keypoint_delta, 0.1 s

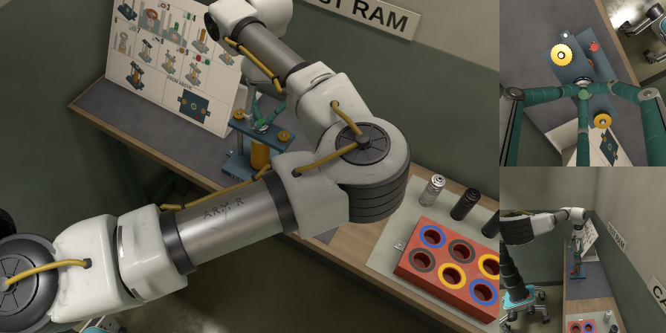R 24 753 640, 1 100 0, -100 1 4, 12, tips 0 -11 199, 11 6 198, -11 7 199. Base. Camera 938, 0 82 57, 100 0 0

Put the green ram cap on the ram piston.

R500506500489501500513501499t500506498i491494496m509495497 B500500500
